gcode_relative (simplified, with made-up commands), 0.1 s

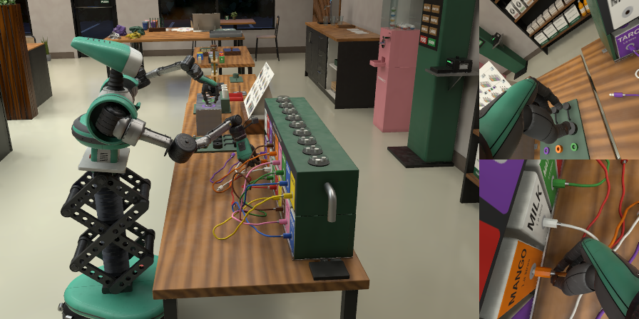R 655 -8 52, 59 34 -74, -17 -84 -52, 0, tips 15 39 125, 16 54 126, 6 44 74, -10 40 66, -22 40 59. L 472 328 264, 0 1 -100, -98 -18 0, 13, tips 15 -27 124, 15 -67 126, 7 -44 74, -10 -40 66, -21 -39 59. Base. Camera 309 -2095 875, 12 93 -36, 99 -13 -2

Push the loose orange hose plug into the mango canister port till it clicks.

T2 G91 G1 X0.0 Y0.0 Z0.0 A0.0 B0.0 C0.0 S13.1
